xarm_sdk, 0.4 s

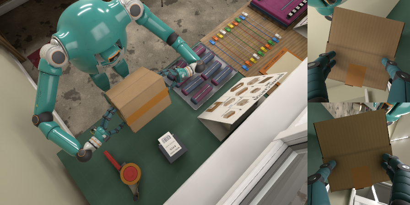R 463 -182 186, -23 97 -10, -36 1 93, 111, tips 0 -65 145, 12 63 147, -12 63 147. L 460 120 184, -25 -97 -3, 34 -6 -94, 110, tips 0 64 145, 12 -62 147, -12 -64 147. Base. Camera 817 -211 1096, -30 23 -93, 64 77 -2
right.set_servo_cartesian([463.2, -181.9, 186.2, 96.1, 20.6, -164.3])
right.set_gripper_position(749)
right.move_thumb(0.0, -64.9, 144.9)
right.move_index(11.5, 63.3, 146.8)
right.move_middle(-11.5, 63.4, 146.8)
left.set_servo_cartesian([459.7, 119.6, 184.2, -92.0, 20.1, 164.7])
left.set_gripper_position(744)
left.move_thumb(0.0, 64.1, 145.3)
left.move_index(11.5, -62.5, 146.7)
left.move_middle(-11.5, -64.2, 146.6)
base.move(0.0, 0.0, 0.0)

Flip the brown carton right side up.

right.set_servo_cartesian([462.7, -176.2, 187.8, 91.8, 4.7, -172.5])
right.set_gripper_position(650)
right.move_thumb(0.0, -62.7, 145.4)
right.move_index(11.5, 62.5, 146.7)
right.move_middle(-11.5, 60.7, 147.3)
left.set_servo_cartesian([459.2, 114.4, 185.6, -88.0, 4.7, 173.3])
left.set_gripper_position(727)
left.move_thumb(0.0, 64.4, 145.7)
left.move_index(11.5, -62.8, 146.6)
left.move_middle(-11.5, -57.5, 147.8)
base.move(0.1, 0.0, 0.0)
